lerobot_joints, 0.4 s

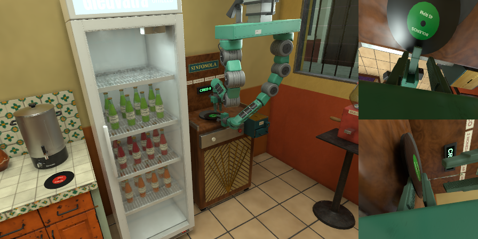R joints -79 -5 22 40 61 93 5, 312 115 960, 99 -1 -10, 10 -1 99, 16. L joints -21 -35 41 92 136 128 155, 301 112 1014, -7 0 -100, -1 -100 0, 44. Torso joints 546. Base. Camera -1188 1220 1760, 82 -40 -40, -46 -88 -7
{"right_j1.pos": -78.5, "right_j2.pos": -5.5, "right_j3.pos": 21.9, "right_j4.pos": 40.3, "right_j5.pos": 61.4, "right_j6.pos": 92.9, "right_j7.pos": 5.3, "right_grip.pos": 15, "left_j1.pos": -21.2, "left_j2.pos": -34.6, "left_j3.pos": 41.1, "left_j4.pos": 91.7, "left_j5.pos": 136.0, "left_j6.pos": 127.7, "left_j7.pos": 155.2, "left_grip.pos": 42, "t1.pos": 546.1, "forward.pos": 0.0, "left.pos": 0.0, "turn_left.pos": 0.0}

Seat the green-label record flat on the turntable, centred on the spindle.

{"right_j1.pos": -78.7, "right_j2.pos": -2.7, "right_j3.pos": 19.8, "right_j4.pos": 37.6, "right_j5.pos": 61.0, "right_j6.pos": 93.2, "right_j7.pos": 7.4, "right_grip.pos": 15, "left_j1.pos": -21.2, "left_j2.pos": -34.6, "left_j3.pos": 41.1, "left_j4.pos": 91.7, "left_j5.pos": 136.0, "left_j6.pos": 127.7, "left_j7.pos": 155.2, "left_grip.pos": 42, "t1.pos": 546.1, "forward.pos": 0.0, "left.pos": 0.0, "turn_left.pos": 0.0}
